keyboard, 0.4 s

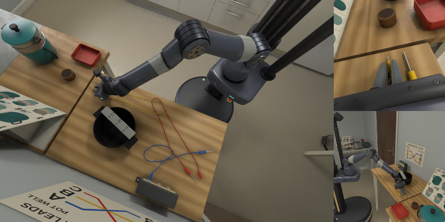R -316 735 339, -73 64 23, 30 -1 95, 11. Base. Camera 751, 7 95 29, 100 -7 0

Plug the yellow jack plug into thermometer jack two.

> d11 r48 s11 k1 q2 j2 x11
